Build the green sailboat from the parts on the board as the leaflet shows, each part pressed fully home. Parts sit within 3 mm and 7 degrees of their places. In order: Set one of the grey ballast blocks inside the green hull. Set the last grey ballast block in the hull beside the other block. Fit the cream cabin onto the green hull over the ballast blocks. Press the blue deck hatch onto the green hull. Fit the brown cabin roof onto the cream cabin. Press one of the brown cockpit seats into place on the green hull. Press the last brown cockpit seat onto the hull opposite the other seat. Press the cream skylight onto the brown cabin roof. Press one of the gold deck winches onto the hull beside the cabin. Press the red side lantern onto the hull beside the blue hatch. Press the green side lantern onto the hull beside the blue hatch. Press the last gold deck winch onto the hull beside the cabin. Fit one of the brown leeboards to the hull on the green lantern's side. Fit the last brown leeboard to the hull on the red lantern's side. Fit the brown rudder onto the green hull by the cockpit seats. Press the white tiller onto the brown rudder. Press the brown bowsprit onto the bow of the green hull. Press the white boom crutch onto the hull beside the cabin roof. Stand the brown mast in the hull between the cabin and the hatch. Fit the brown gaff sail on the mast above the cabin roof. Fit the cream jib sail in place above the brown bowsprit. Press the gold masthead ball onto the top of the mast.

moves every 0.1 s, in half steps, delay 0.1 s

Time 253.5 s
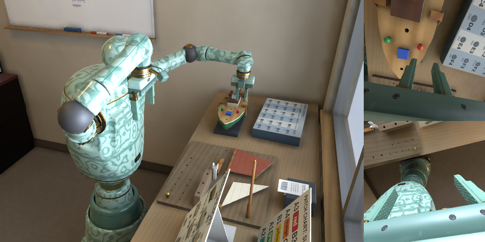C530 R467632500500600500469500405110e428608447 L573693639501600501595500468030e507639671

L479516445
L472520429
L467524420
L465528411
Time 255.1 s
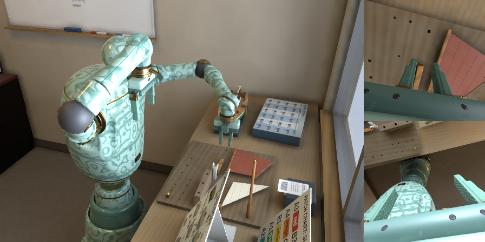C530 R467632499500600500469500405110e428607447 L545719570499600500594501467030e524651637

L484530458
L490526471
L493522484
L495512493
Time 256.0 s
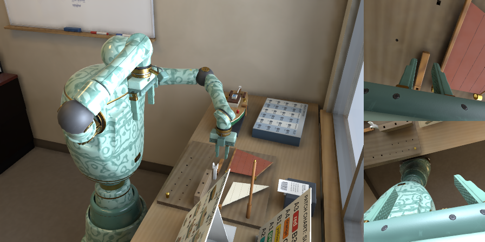C530 R467632499500600500469500405110e428607447 L541726561499600500594501467030e525655631

L501532504
L502530502
L500524500
L500516500
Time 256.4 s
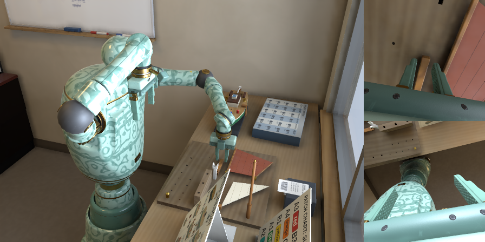C530 R467632500500600500469500405110e428607447 L542733562499600499595501468030e524659631

hold
hold
hold
L498498500500500500470
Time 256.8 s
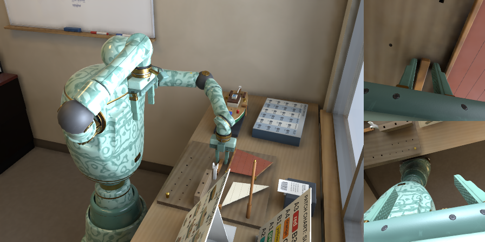C530 R467632500500600500469500405110e428607447 L542734562499600499595501468030e524660631

hold
hold
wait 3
L500490502
L500478502
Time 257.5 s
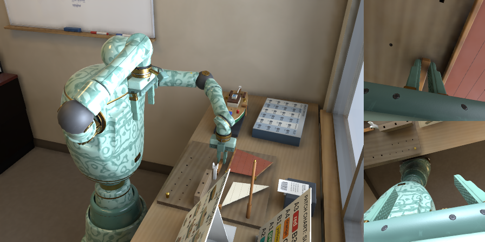C530 R467632499500600500469500405110e428607447 L542734562499600499595501468015e524660631

L500464508
L502454519
L506448542
L510448563
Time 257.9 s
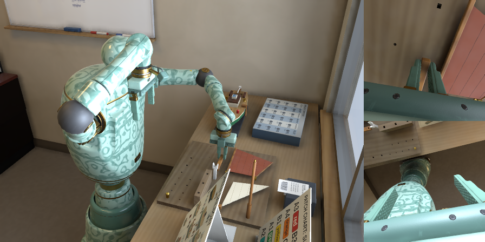C530 R467632499500600500469500405110e428607447 L542726564499600499595501467015e524654636

L514450582500500500500
L515452595
L518456602
L518458604
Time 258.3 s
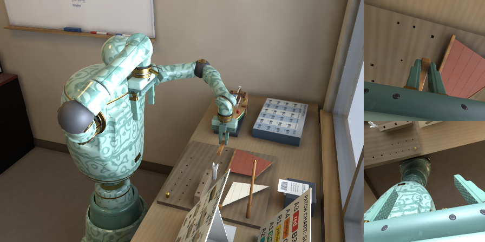C530 R467632499500600501469501405110e428607447 L546716582500600499595500468015e519649653

L518462604500498500500
L517466606
L518472604
L517478597
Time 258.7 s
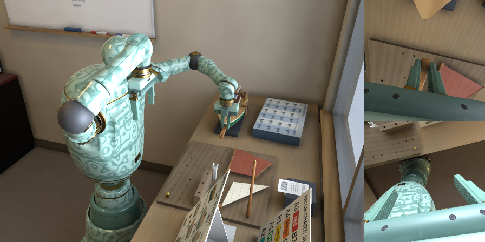C530 R467632499500600501469501405110e428607447 L550709604500600498595500468015e510646668

L515484585502500498500
L513490574e468492536
L510498561
L508502549
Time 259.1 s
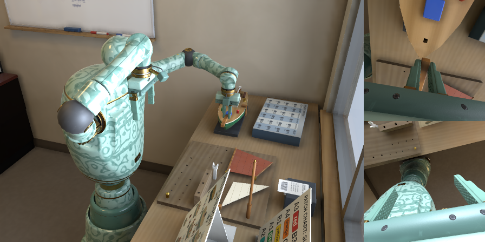C530 R467632500500600500469501405110e428608447 L553706621501600499595499468015e503645676

L506510532
L502514519
L500510508
L500502502500498500500
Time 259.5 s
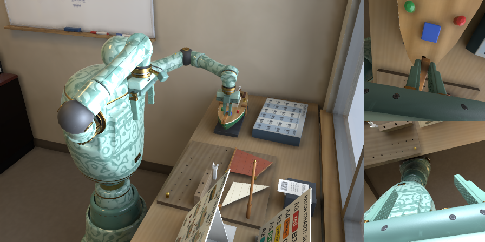C530 R467632500500600500469500405110e428608447 L555708627500600499595499468015e502646678

hold
hold
hold
L498504502
L498506502
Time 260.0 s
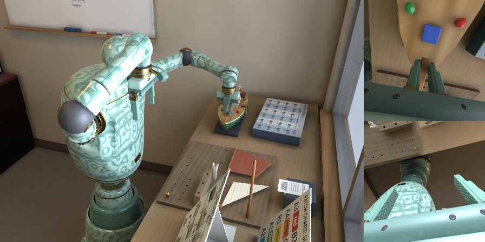C530 R467632500500600500469500405110e428607447 L555708627500600499595499469015e502646678

L498508502
L500508500
L500510500
L500508500
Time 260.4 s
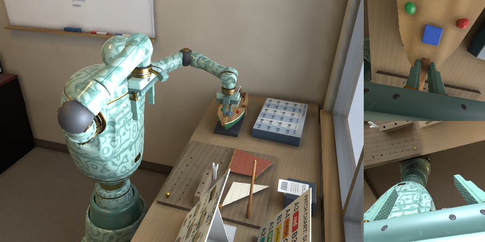C530 R467632500500600500469500405110e428607447 L554710627500600499595499469015e502647678

L498508500
L500510500
L500510500
L500508500
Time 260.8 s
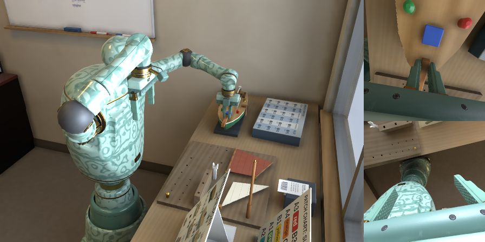C530 R467632500500600500469500405110e428608447 L554712627500600499595500469015e502648678

hold
hold
hold
L500506500
L500510500
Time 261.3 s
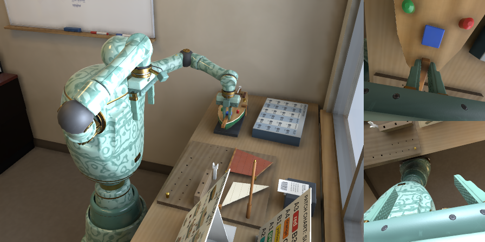C530 R467632500500600500469500405110e428607447 L554713627500600499595500469015e502648678

L500516500
L500520500500502500500
hold
hold
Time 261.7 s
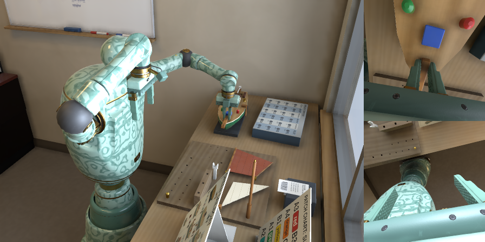C530 R467632499500600500469501405110e428607447 L554713627501600499595499469015e502648678

L500508502
L500500502500500500500
L500498500
hold
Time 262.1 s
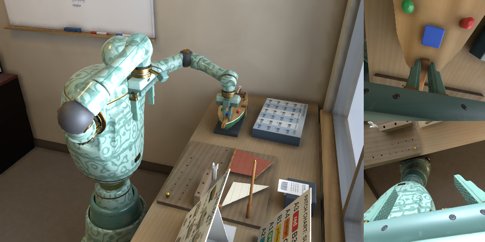C530 R467632499500600500469500405110e428608447 L554713627500600499595499469015e502648678

L500496500
hold
L500496500500500500510
L500496500500500500508
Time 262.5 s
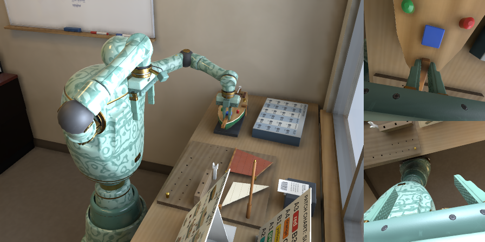C530 R467632500500600500469500405110e428607447 L555713627500600499595499469025e502648678

hold
hold
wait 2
L498488500
L498476498
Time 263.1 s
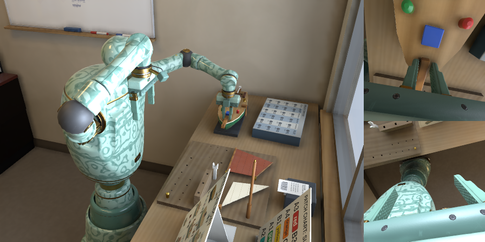C530 R467632500500600500469500405110e428607447 L554713627500600499595500469023e502648678

L495466483
L492464462
L485468436
L480476416
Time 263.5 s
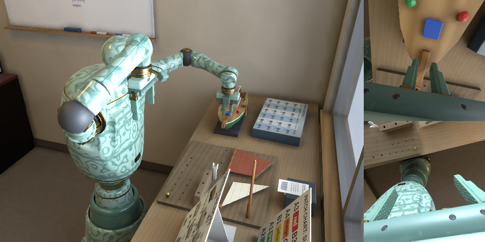C530 R467632500500600500469500405110e428607447 L554707624500600499595499469023e503646677

L476484405500502500500e536482454
L476486399498502500513
L475488395
L477492395
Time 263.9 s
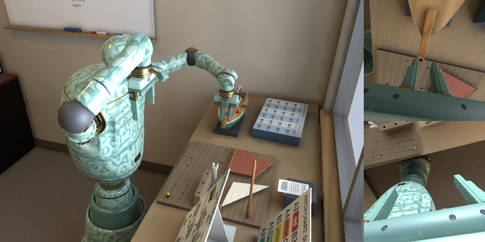C530 R467632500500600500469500405110e428607447 L549703605501600499595499468036e510643667

L475496395
L474498397
L475498395
L477500395
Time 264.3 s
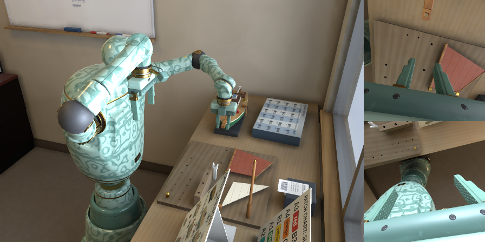C530 R467632500500600500469500405110e428607447 L543702580500600499595499468036e520642648

L477500395500502500500
L475504395
L476506397498502500500
L477508401
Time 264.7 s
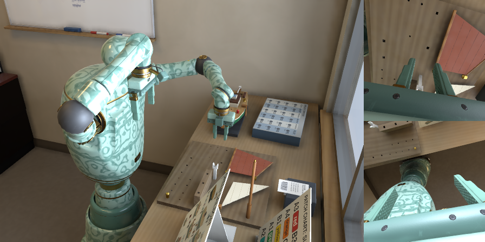C530 R467632499500600500469500405110e428607447 L537703558500600500594500467036e524643628

L478510410
L482514421
L487516436
L488516449
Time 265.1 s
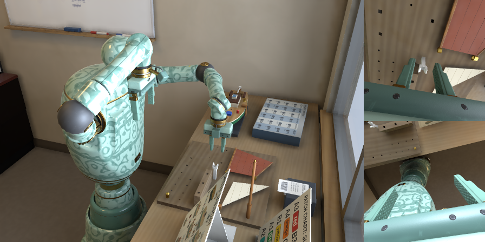C530 R467632499500600500469500405110e428607447 L533705540500600499594500467036e524645612

L491518465
L496518481
L498512491
hold
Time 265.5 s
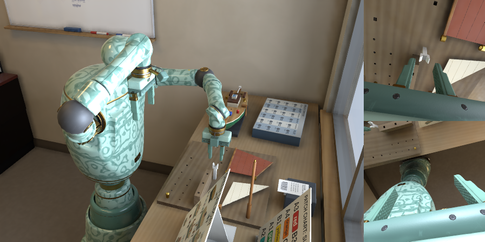C530 R467632499500600500469500405110e428607447 L531709534500600499594500467036e523647607

hold
hold
hold
L500510502500502500500
L500524502
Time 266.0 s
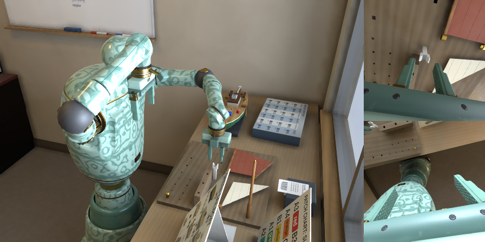C530 R467632499500600500469500405110e428607447 L531710533500600499594499466036e523648607

L500536502
L500542500
L500542500
L500534500
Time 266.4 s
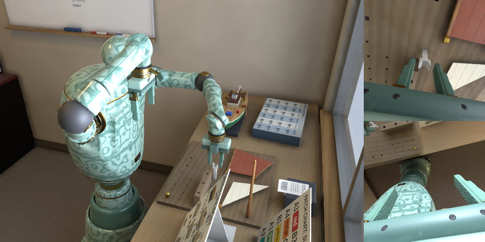C530 R467632499500600500469500405110e428607447 L531717534500600499594500466036e523652607

L500524502
L500514502
hold
L498502500
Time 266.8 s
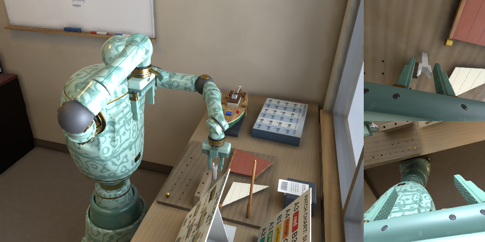C530 R467632499500600500469500405110e428607447 L532722534500600499594500466036e523655606

L498500500500502500464
hold
hold
L500498500
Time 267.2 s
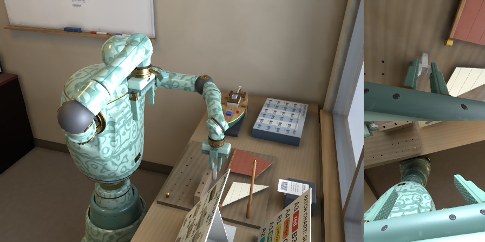C530 R467632499500600500469500405110e428607447 L531722534500600499594500465021e523655606

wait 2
L500488500
L500476500
L500462502
L499448504
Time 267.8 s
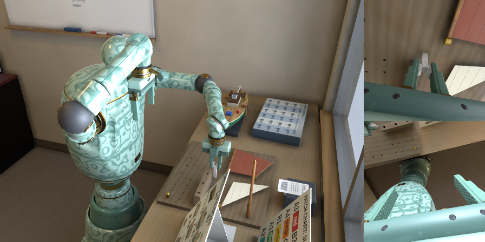C530 R467632499500600500469500405110e428607447 L532718534500600499594500465021e523653607

L502432513
L505422524
L510416541
L515414558
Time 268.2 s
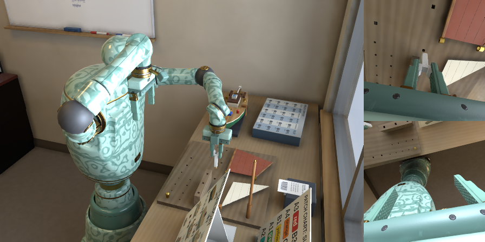C530 R467632499500600500469501405110e428607447 L533703538500600499594499465021e524643612

L518420573
L520430582502498500500
L522440590
L523448597
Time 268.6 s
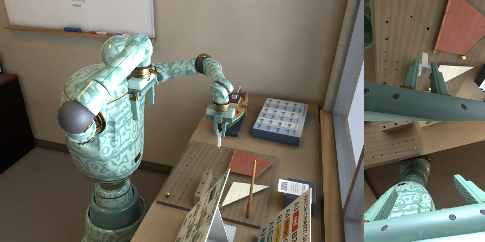C530 R467632499500600500469501405110e428607447 L537689552501600499594499466021e523636623

L524456601
L526462603
L527468606
L527474606
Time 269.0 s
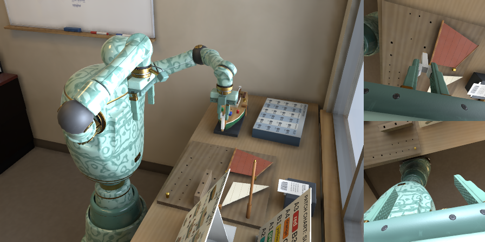C530 R467632499500600501469501405110e428607447 L543679576501600499594499466021e518630645

L527478606500498502500
L527482608
L527486610e462492566
L527488608
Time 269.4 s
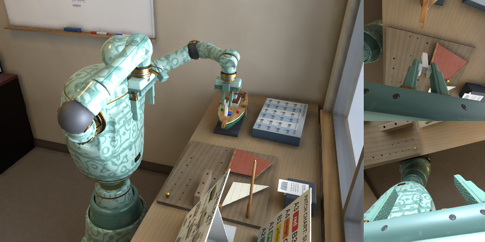C530 R467632500500600501469501405110e428608447 L549675598500600498594500467021e511629661

L529490608
L529494610
L529498608502498498500
L529500610
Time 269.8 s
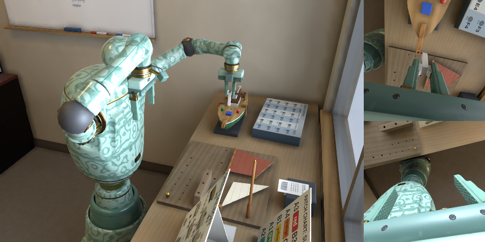C530 R467632500500600500469501405110e428608447 L556674620500600498594499467021e504631671

L529502610
L529506608
L529510608
L529512608
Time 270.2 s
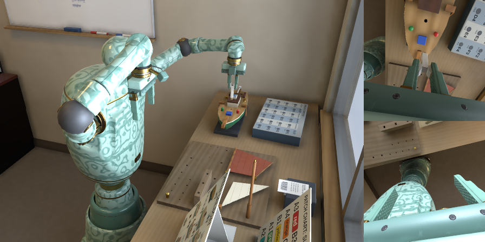C530 R467632500500600500469501405110e428608447 L561674640500600498595499467021e500633677

L529516608502498500500
L529520606
L527524606
L527528606
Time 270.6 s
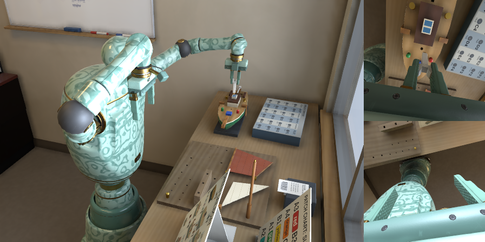C530 R467632500500600500469501405110e428608447 L568679664500600498595500468021e498636680

L525534597
L525538589
L520540571
L517542559
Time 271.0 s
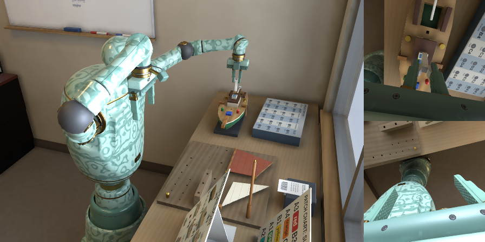C530 R467632500500600500469500405110e428608447 L573686683500600499595500468021e501639677

L512540543
L509538528
L504540519
L503546513
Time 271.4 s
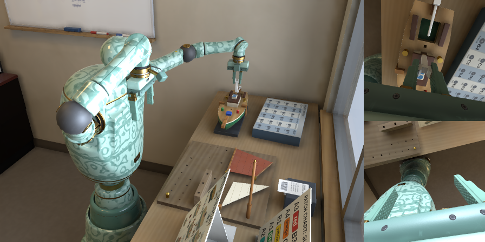C530 R466632499501600501469501405110e428607447 L575690688501600499595499468022e504640675

L504538509502498502500
hold
hold
hold
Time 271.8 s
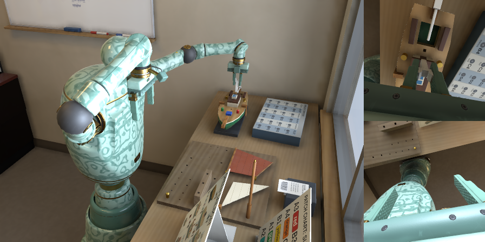C530 R467632499500600501469501405110e428608447 L575693689501600499595499469021e504642675

L500514500
L500508500
L500500500
L500492500502500500500
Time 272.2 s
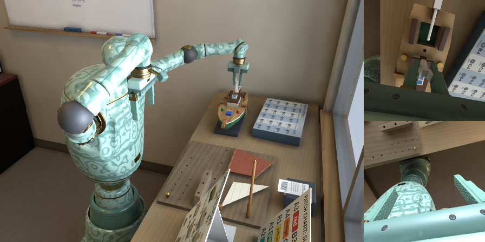C530 R467632499500600500469500405110e428608447 L576693689500600499595500469021e504642675

L502490500511502496500
L504492503520502494500
L503496505524500493500
L503500505524500495500e485494511
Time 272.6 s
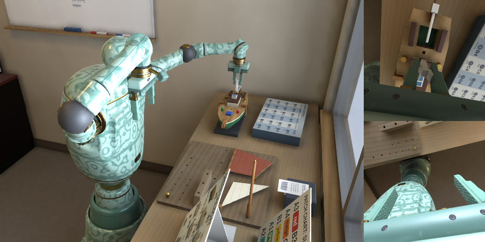C530 R467632500500600500469500405110e428608447 L576692690504599511595500468021e501641677

L502508502515500497500
L500518502
L498526502
L498526500
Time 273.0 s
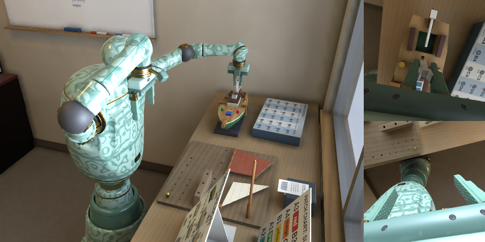C530 R467632500500600500469500405110e428607447 L576695691505598517595501468021e500641679

L500522500
L500516500
L500510500
L498506500
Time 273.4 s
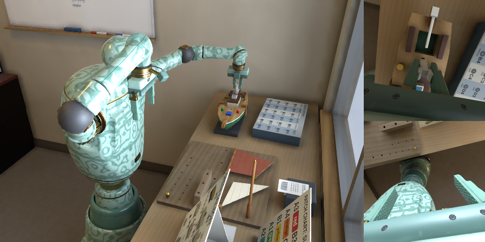C530 R467632500500600500469500405110e428607447 L576699691505598517595501468021e501643679

hold
L500500500
hold
hold
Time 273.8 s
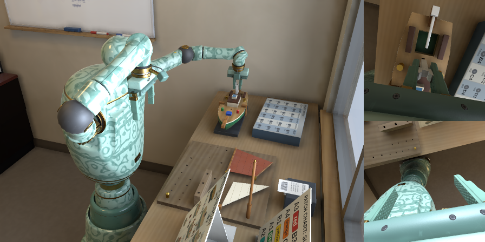C530 R467632500500600500469500405110e428607447 L576699691505598517595500468021e501643679

hold
L498502500502502498500
L496504497
L498506500
L500508500
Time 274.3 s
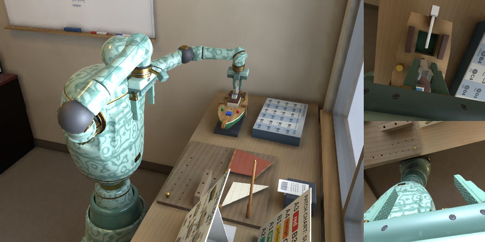C530 R467632500500600500469500405110e428607447 L576700690506598518595500467021e500644679

L500510502
L498508500
L498508500
L498510500
